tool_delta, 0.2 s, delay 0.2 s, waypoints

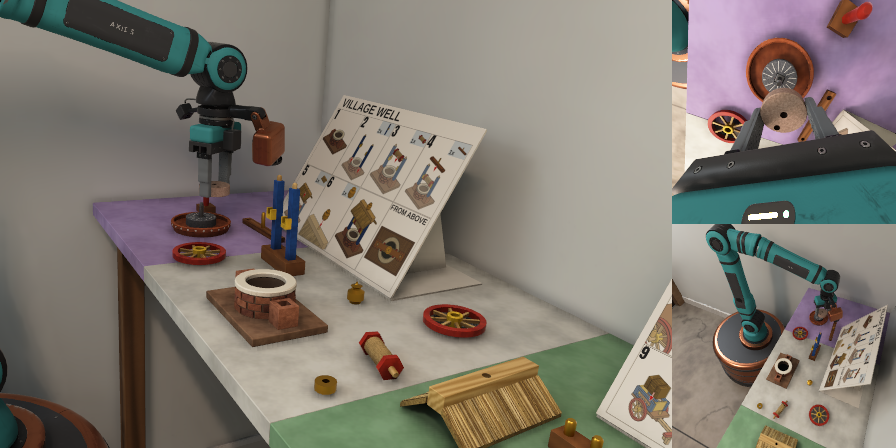R -207 307 1205, 0 100 0, 36 0 93, 57. Camera 396, 2 29 96, 100 -8 0

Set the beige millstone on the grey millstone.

R512500506500500500490
